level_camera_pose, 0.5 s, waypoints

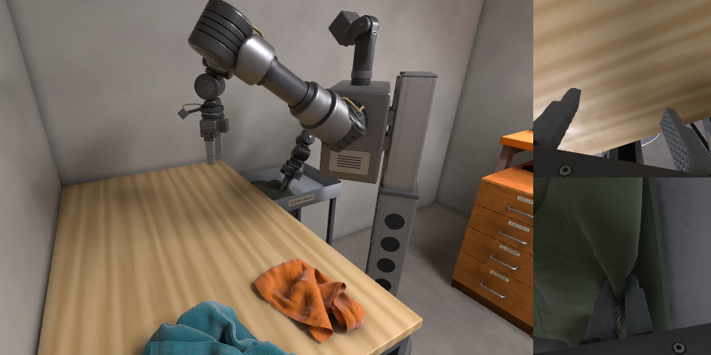R 87 658 1400, -43 87 -24, 75 50 44, 7. L -159 298 875, 0 100 0, 11 0 99, 80. Base. Camera 1320, 0 39 92, 100 0 0
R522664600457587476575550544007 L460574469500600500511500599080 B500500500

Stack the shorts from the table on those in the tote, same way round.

R522665600457587475575550544005 B500500499
